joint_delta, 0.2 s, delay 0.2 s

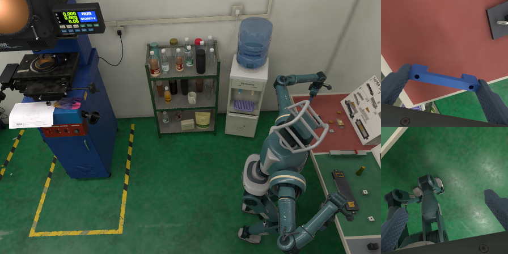R joints 12 94 25 135 -58 112 -116, 242 -332 212, 0 1 -100, -21 -98 -1, 110. L joints 58 113 -65 86 -79 86 -42, 231 665 98, -1 2 -100, -31 -95 -1, 93. Torso joints 336. Base. Camera -226 -1044 1654, -18 61 -77, 97 24 -3

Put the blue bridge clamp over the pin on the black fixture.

R500501500500500499500500 L473482558620496507820487 B500500500
